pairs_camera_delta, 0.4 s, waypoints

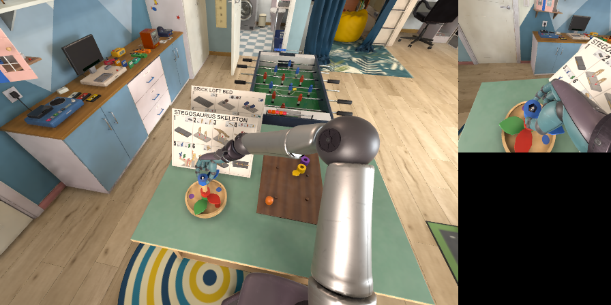R -105 101 780, -31 87 37, -78 -46 43, 22, tips 14 21 124, 15 72 125, 7 45 62, -11 43 56, -22 42 51. Base. Camera 811, 0 -68 -74

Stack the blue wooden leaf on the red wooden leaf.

position x=+0 y=+41 z=+46 rotation rx=+0.1 ry=+0.0 rz=+0.0 grip=-15 thumb thumb_x=+2 thumb_y=+23 thumb_z=-6 index index_x=+3 index_y=-23 index_z=-7 middle middle_x=+0 middle_y=+0 middle_z=+0 ring ring_x=+0 ring_y=-1 ring_z=+0 little little_x=+1 little_y=-1 little_z=+1
